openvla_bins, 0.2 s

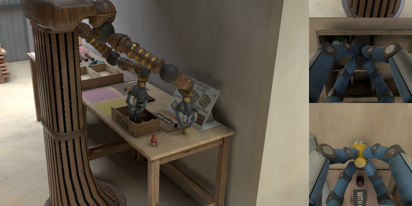R 209 146 2574, -1 92 38, -98 -9 19, 23, tips 0 -21 179, 21 0 179, 0 21 180, -22 0 179. L -137 52 2579, -26 93 26, -95 -30 12, 18, tips 0 17 179, 19 0 178, 0 -21 179, -20 0 178. Base. Camera 2045, 1 -92 -39

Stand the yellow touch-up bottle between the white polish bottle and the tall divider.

128 128 128 128 128 128 7 128 128 128 125 128 128 128 127 128 129 128 128 127 136 131 129 129 129 5 128 128 128 128 128 128 128 128 128 128 128 128 128 128 128
